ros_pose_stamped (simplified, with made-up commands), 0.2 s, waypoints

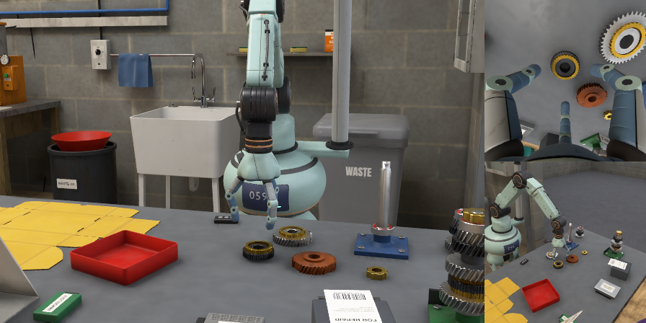R 510 78 97, 0 0 -100, -17 99 0, 86, tips 0 -51 147, 44 25 147, -44 26 147. Base. Camera 1669 333 487, -95 -24 -22, -24 97 -1
pose: {position: {x: 0.5103, y: 0.0776, z: 0.0967}, orientation: {x: 0.084, y: -0.996, z: 0.002, w: 0.001}}
gripper: {position: 0.0855}
thumb: {thumb_x: 0.0000, thumb_y: -0.0507, thumb_z: 0.1470}
index: {index_x: 0.0441, index_y: 0.0251, index_z: 0.1470}
middle: {middle_x: -0.0440, middle_y: 0.0255, middle_z: 0.1469}
base: {forward: 0.0000, left: 0.0000, turn_left: 0.000}

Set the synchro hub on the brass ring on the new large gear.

pose: {position: {x: 0.5102, y: 0.0776, z: 0.0927}, orientation: {x: 0.084, y: -0.996, z: 0.002, w: 0.001}}
gripper: {position: 0.0861}
thumb: {thumb_x: 0.0000, thumb_y: -0.0509, thumb_z: 0.1470}
index: {index_x: 0.0444, index_y: 0.0253, index_z: 0.1470}
middle: {middle_x: -0.0441, middle_y: 0.0257, middle_z: 0.1469}
